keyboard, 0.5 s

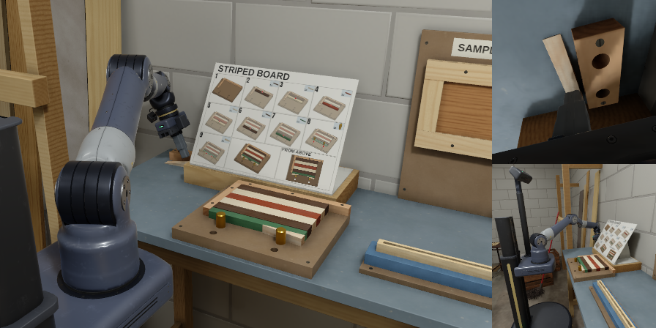R -177 560 1459, 37 92 -15, 39 -1 92, 0. Base. Camera 601, 1 38 93, 100 -2 0

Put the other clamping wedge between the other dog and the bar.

> d5 f16 s11
